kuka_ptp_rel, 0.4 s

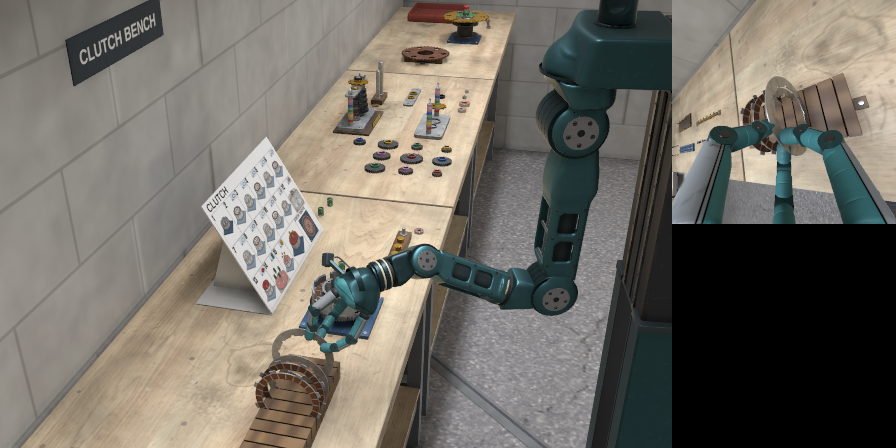R joints -10 -6 118 36 -35 145, 516 145 1000, 61 32 -73, -62 -39 -69, 13, tips 0 -20 153, 3 2 146, -18 10 153. Torso joints 760. Base. Camera 304 1362 1905, 13 -87 -47, -99 -13 -2

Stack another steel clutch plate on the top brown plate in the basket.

PTP_REL {A1 2.32, A2 -0.02, A3 6.56, A4 -5.20, A5 -11.56, A6 -8.28}
GRIP(15.5)
